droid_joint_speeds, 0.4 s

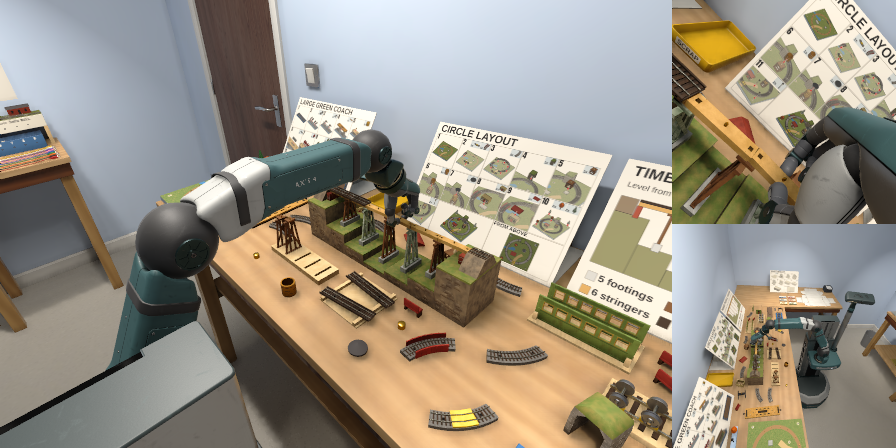R joints 89 20 73 50 -1, 81 -618 129, -1 0 -100, 3 -100 0, 3, tips 19 33 107, 18 57 108, 7 44 70. Torso joints 386. Base. Camera -384 -57 562, 67 -54 -51, -65 -76 -7

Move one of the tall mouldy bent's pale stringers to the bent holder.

[0.00, 0.00, -0.06, 0.05, 0.00, 0.99, -0.002, 0.000, 0.001, 0.000, 0.000, 0.000, 0.000, 0.000, -0.007, 0.000, 0.000, 0.000, 0.000]
